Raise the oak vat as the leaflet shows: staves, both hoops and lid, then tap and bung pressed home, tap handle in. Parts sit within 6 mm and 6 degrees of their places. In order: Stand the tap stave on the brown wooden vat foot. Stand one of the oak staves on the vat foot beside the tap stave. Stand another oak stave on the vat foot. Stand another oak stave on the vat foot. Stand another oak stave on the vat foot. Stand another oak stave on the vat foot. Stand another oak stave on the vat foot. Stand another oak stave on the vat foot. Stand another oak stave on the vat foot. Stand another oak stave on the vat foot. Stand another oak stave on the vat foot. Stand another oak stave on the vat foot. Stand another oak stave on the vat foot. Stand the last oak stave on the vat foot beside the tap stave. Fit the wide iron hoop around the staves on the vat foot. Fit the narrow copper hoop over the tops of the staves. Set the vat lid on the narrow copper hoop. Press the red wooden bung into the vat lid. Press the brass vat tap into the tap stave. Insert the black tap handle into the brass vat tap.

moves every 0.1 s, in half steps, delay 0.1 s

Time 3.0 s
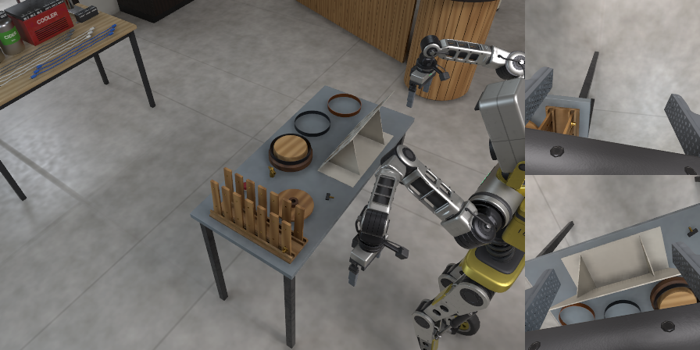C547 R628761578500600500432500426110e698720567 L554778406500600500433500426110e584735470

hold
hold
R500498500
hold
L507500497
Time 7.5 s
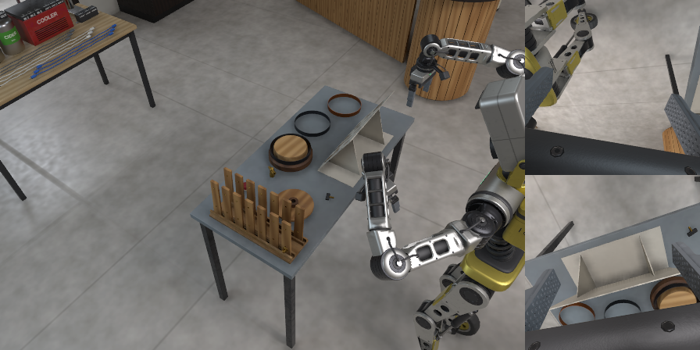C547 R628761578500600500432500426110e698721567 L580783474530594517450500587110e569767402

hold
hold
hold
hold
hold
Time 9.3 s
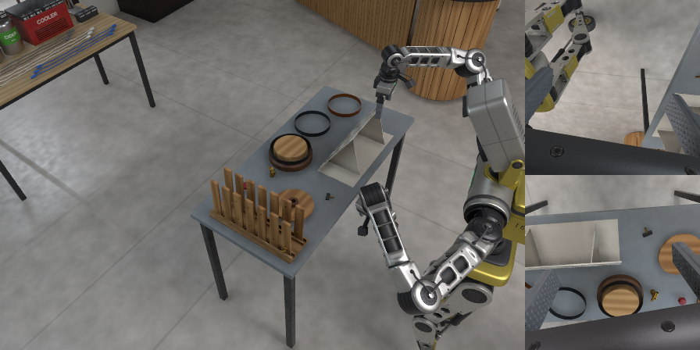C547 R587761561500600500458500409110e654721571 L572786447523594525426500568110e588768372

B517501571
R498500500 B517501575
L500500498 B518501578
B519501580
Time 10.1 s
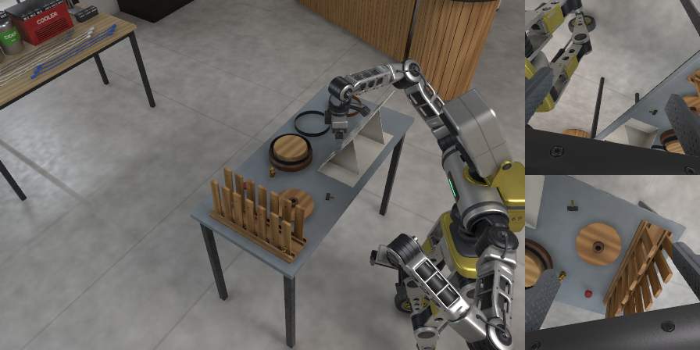C547 R540761514500600500504500400110e594721553 L579786406509594533404500527110e627768346

B520501586
B520501586
B520502585
B519502584
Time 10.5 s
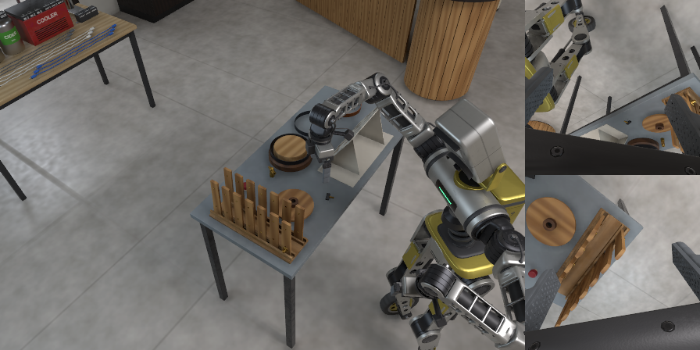C547 R525761481500600500529500404110e567721532 L590786386500594534400500501110e652768341

B519502582
B519501580
B518501578
B517501575
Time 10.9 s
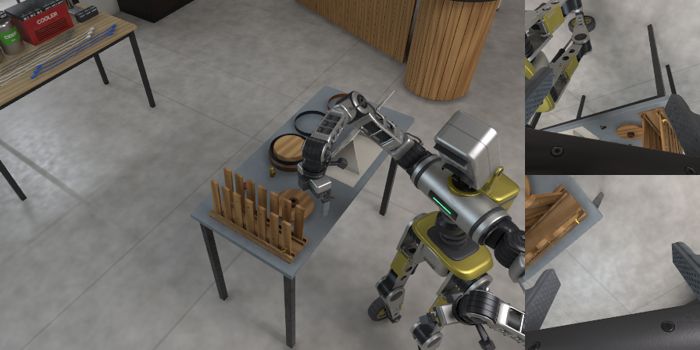C547 R520761451500600500549500413110e552721513 L604786372493594533402500480110e671768341

B517501572
B516501568
B515501564
R500500502 B514501559
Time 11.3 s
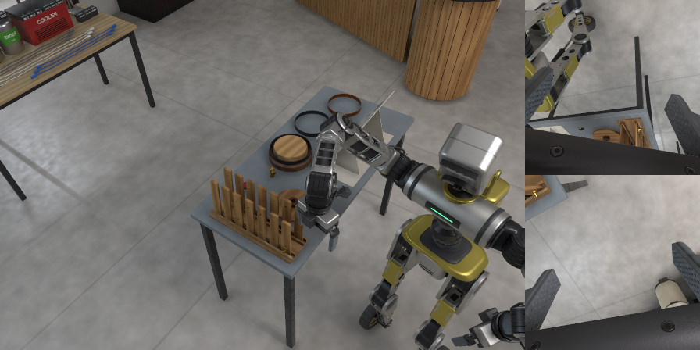C547 R521761416500600500569500427110e537721482 L622786360485594531410500457110e697768347

B513501555
B512500550
B511500545
B509500540
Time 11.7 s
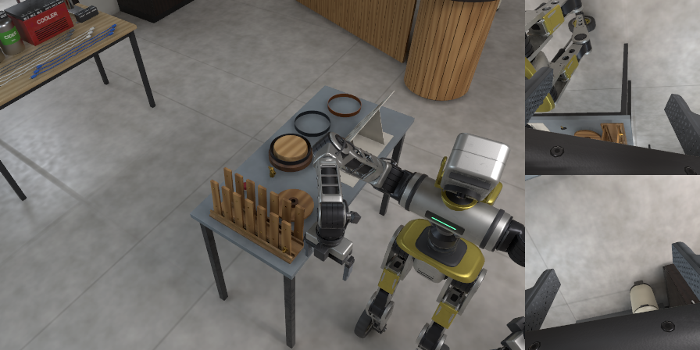C547 R526761396500600500578500438110e532721467 L634786355481594528417500444110e707768352

L498500500 B508501534
B506500528
R500500502 B505500521
B504500515
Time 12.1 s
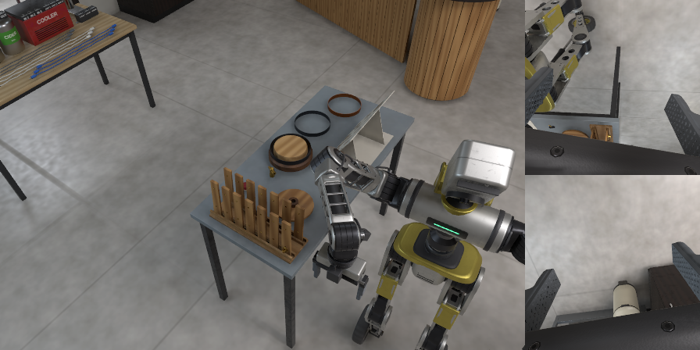C547 R532761381500600500585500447110e530721451 L644786352477594526424500435110e718768358

R497500504 L498498502 B503500509
hold
B502500499
B505500496
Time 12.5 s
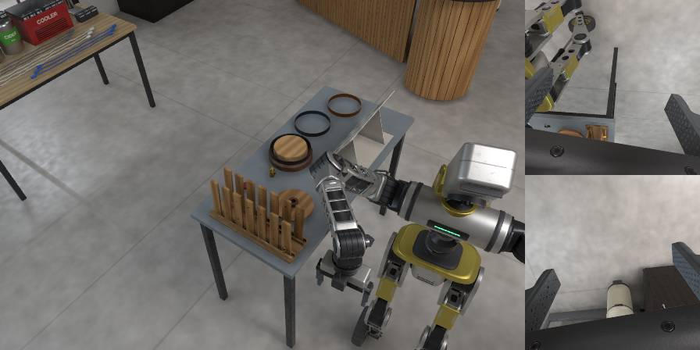C547 R533761379500600500586500449110e529721449 L645786352477594525425500433110e718768359

R500500498 B509500493
B513500490
B516500486
B520500483
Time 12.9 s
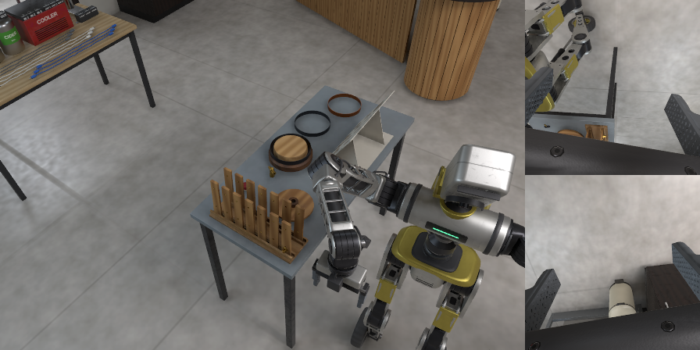C547 R529761377500600500585500447110e527721448 L641786348478594526424500435110e713768352

B523500481
B527499478
R498500500 B530499475
B534499472
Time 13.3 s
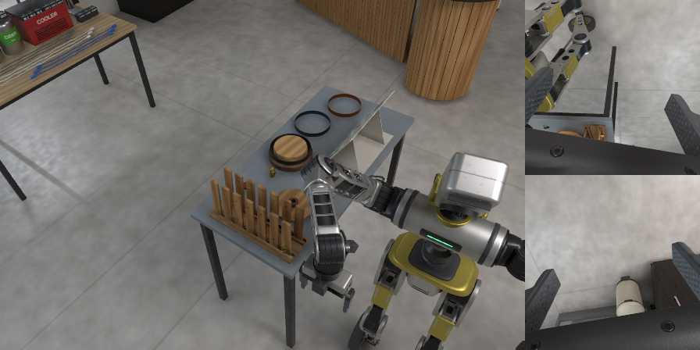C547 R521761375500600500582500443110e522721446 L630786340479594527420500439110e704768341

B537499470
B540499467
B543499464
L498500500 B546498461
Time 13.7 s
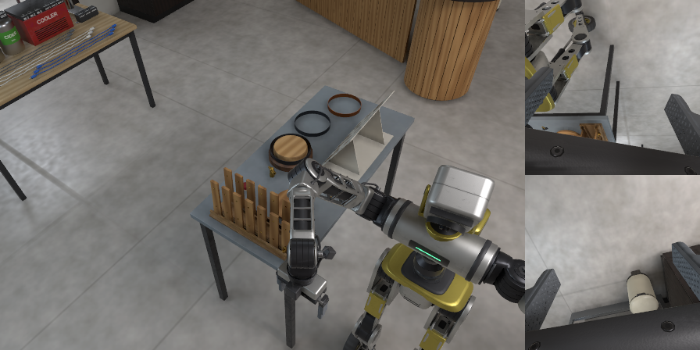C547 R505761373500600500576500436110e513721443 L611786328482594529415500447110e684768322

B548498459
R498502502 B551498457
B554498455
B557498453
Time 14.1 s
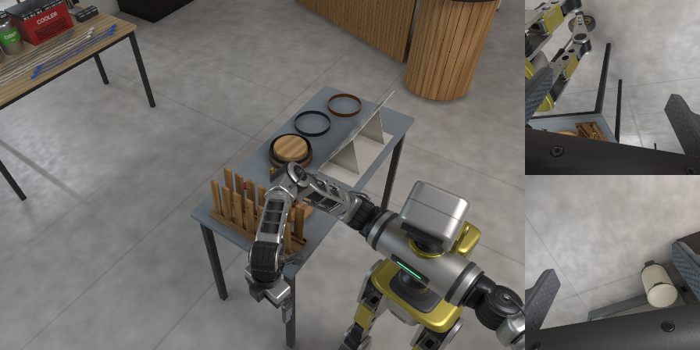C547 R484761372500600500568500427110e501721440 L584786314485594531409500458110e656768299

B559497451
B561497449
B564497447
B566497446
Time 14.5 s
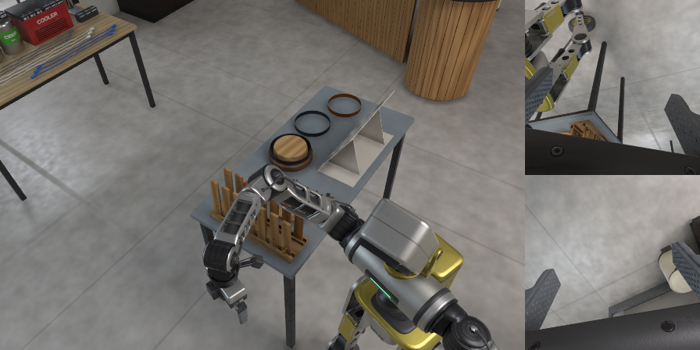C547 R455761374500600500555500416110e481721439 L544786300491594533404500473110e607768271

B567496444
B569496443
B570496441
B572496440
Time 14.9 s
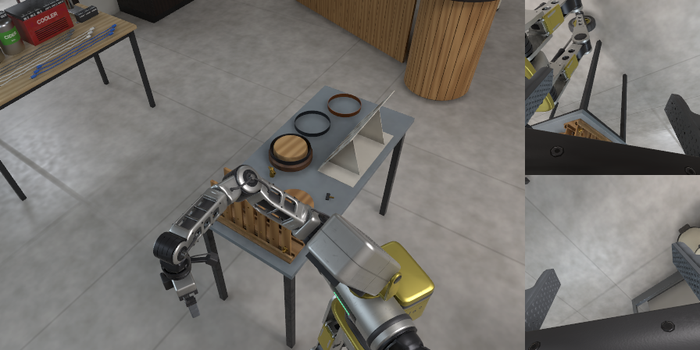C547 R430761380500600500542500409110e467721440 L507786294496594534401500488110e571768258

B573496439
B574496438
L500500502 B575496437
L500500502 B576496437
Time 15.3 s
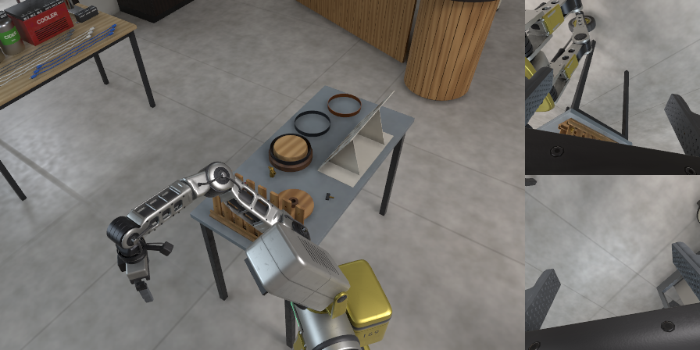C547 R398761395500600500522500403110e444721447 L455786294503594534400500509110e503768245

B576496437
B577495436
B577495436
B577496436
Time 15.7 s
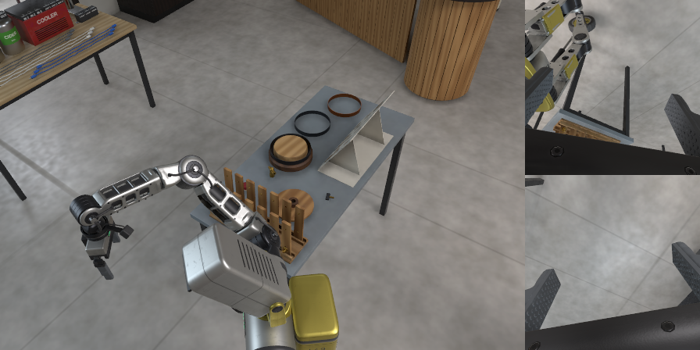C547 R370761414500600500503500400110e426721456 L408786304509594533404500528110e445768247

B577496436
B576496436
B576495437
B575495437
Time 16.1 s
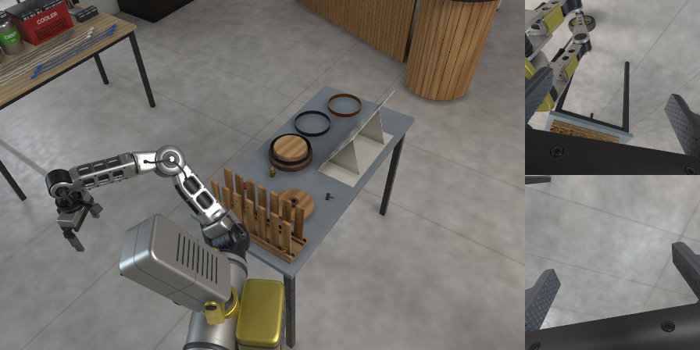C547 R347761438500600500484500401110e410721469 L363786323515594531411500545110e389768260

B575496438
B574496438
B573496439
B571496441
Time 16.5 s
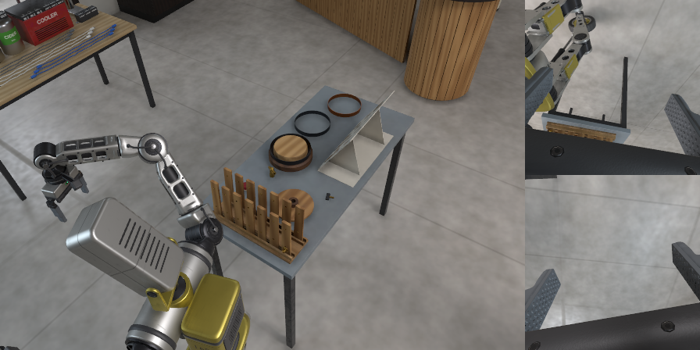C547 R330761465500600500466500406110e397721484 L324786350521594527421500561110e338768282

B569496442
B568497443
B567497445
B565497447
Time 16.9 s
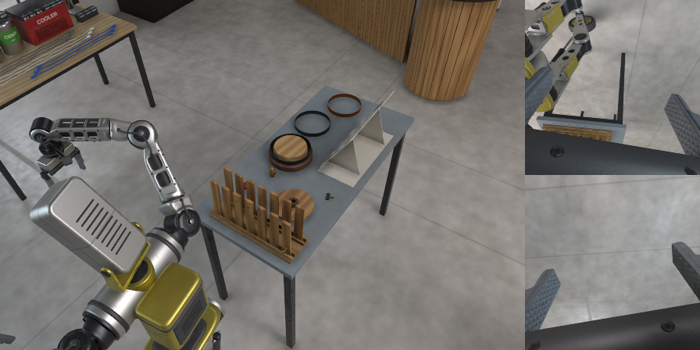C547 R319761493500600500450500413110e388721499 L293786380525594523433500574110e295768311

B562497448
B560497449
B558497451
B555498454
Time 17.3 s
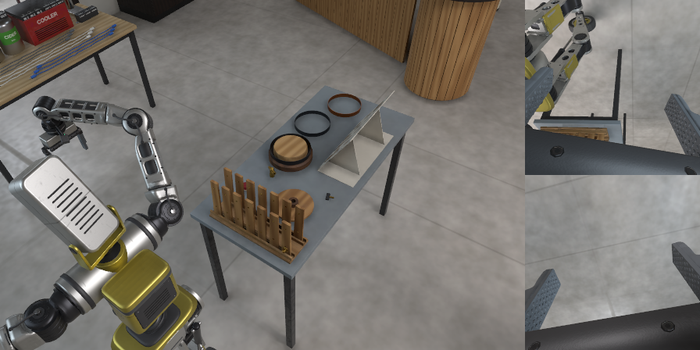C547 R313761519500600500437500422110e383721514 L270786412529594519445500584110e262768343

B553498456
B550498458
B547498461
B544499463
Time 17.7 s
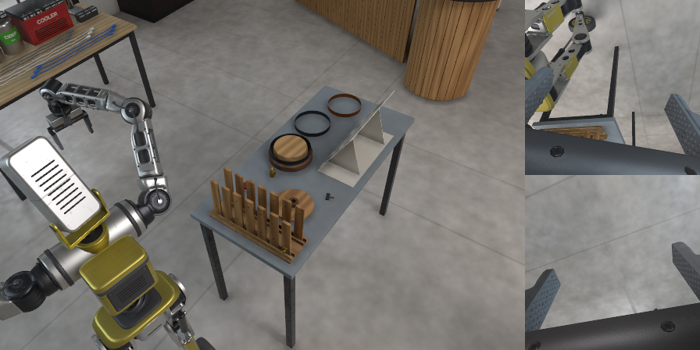C547 R311761539500600500429500430110e380721524 L256786438531594516455500589110e243768365

B542499466
L500500498 B539499468
B535499471
B531499473
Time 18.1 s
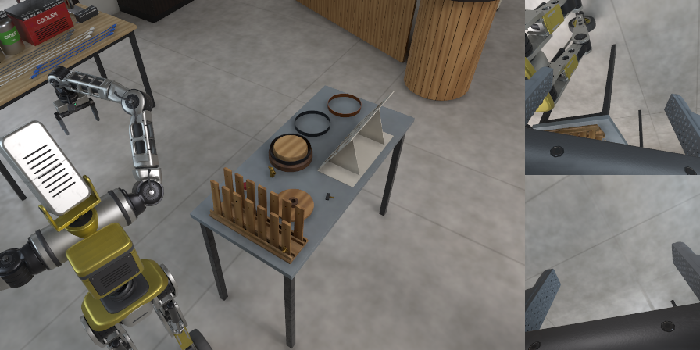C547 R311761559500600500421500439110e378721537 L245786465532594512466500594110e223768397

B528499476
B525500479
R498500500 B522500482
B518500485
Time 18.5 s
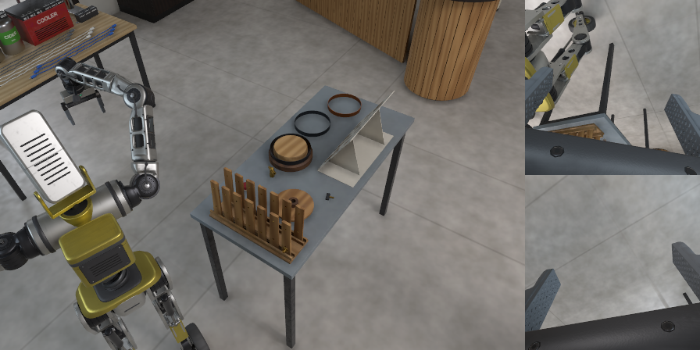C547 R313761571500600500417500444110e378721544 L240786481533594510472500596110e214768414

L500500498 B515500488
B511500491
B507500494
B504500497
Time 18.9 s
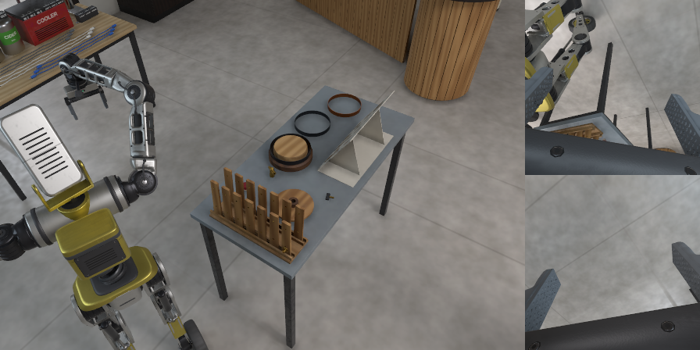C547 R314761577500600500415500447110e378721547 L238786490533594508476500597110e210768422

B503500498
B505500496
B510500491
B516500486
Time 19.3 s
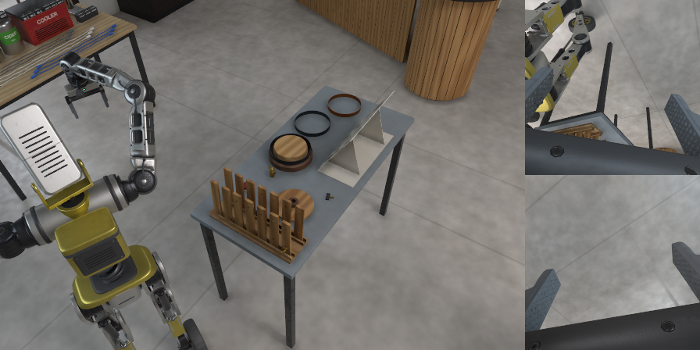C547 R314761578500600500414500448110e378721549 L238786492533594508477500597110e208768426

B522499482
B528499478
B532499474
B537499470
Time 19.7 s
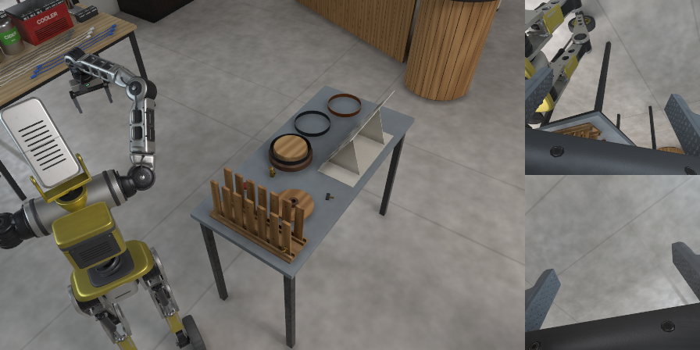C547 R317761588500600500412500453110e379721556 L235786507534594506482500598110e201768444

B541499466
B546499462
B550498458
R502500500 B554498455
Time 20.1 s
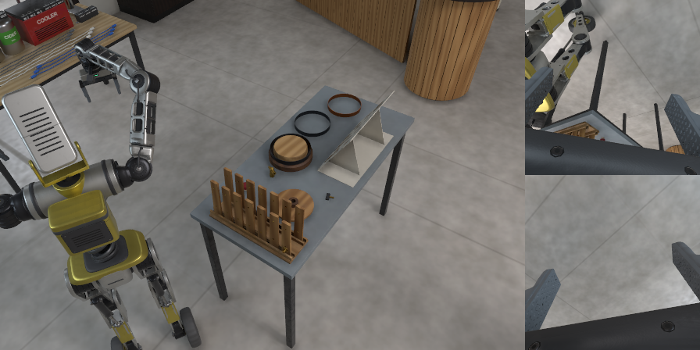C547 R322761606500600500407500463110e380721567 L232786533534594503493500600110e192768476

L502500502 B557498453
B561497450
B564496447
B566496445
